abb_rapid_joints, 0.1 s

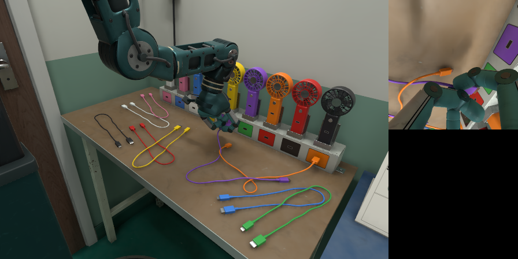R joints 6 7 82 4 -107 12, 432 -44 50, 35 -12 -93, 88 -28 37, 15, tips 0 29 105, 8 5 131, -8 5 131. Torso joints 831. Base. Camera -111 -419 439, 64 58 -50, 68 -73 1
MoveAbsJ [6.4,6.6,82.4,3.5,-106.8,11.8], vmax, fine, tool0;
g_MoveTo 15.2;
Set_thumb [0.0,29.1,104.5];
Set_index [7.9,4.6,131.2];
Set_middle [-8.2,4.7,131.4];
Set_torso [830.8];
Set_base [0.0,0.0,0.0];

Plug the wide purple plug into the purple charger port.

MoveAbsJ [0.3,7.8,78.0,1.8,-104.9,5.0], vmax, fine, tool0;
g_MoveTo 0.5;
Set_index [-4.0,-2.4,120.5];
Set_middle [3.8,-2.2,119.7];
